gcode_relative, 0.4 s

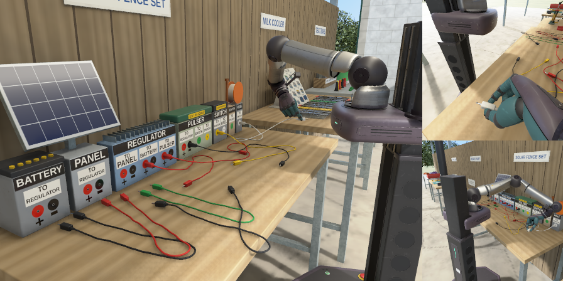R 230 -383 110, -57 5 -82, 8 100 0, 3, tips 16 33 124, 16 58 126, 7 45 63, -10 42 56, -22 41 51. Base. Camera 356 1156 425, 18 -94 -27, -98 -19 0

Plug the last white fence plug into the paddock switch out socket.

G91 G1 X2.6 Y0.8 Z36.3 A-0.1 B0.0 C-16.4 S0.0
